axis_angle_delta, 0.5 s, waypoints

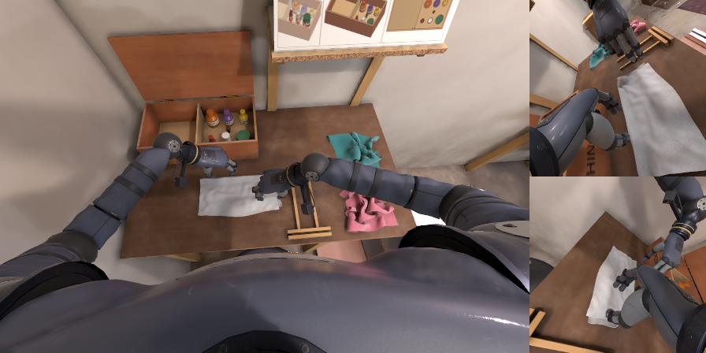R 340 -48 101, 0 2 -100, 14 99 2, 44, tips 15 17 124, 24 76 125, 6 76 125, -10 41 66, -21 39 60. L 442 112 91, 0 -1 -100, -11 99 -1, 45, tips 15 -17 124, 24 -76 126, 7 -77 125, -10 -40 66, -21 -39 60. Base. Head -6 66. Camera 109 -6 782, 41 -4 -91, -10 -100 0

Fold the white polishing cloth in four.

right position: -0.8 7.1 -1.8; rotation: -0.02 0.03 1.00 5.0; gripper: 4.5; thumb: 0.0 -0.1 0.0; index: 0.0 0.1 0.0; middle: 0.0 0.1 0.0; ring: 0.0 0.0 0.0; little: -0.1 0.0 0.0
left position: 0.3 -3.9 -4.9; rotation: 0.00 0.03 -1.00 6.7; gripper: 4.5; thumb: 0.0 0.0 0.0; index: 0.0 0.0 0.0; middle: 0.0 0.0 0.0; ring: 0.0 -0.1 -0.1; little: 0.0 0.0 0.0
base: 0.0 0.0 0.0
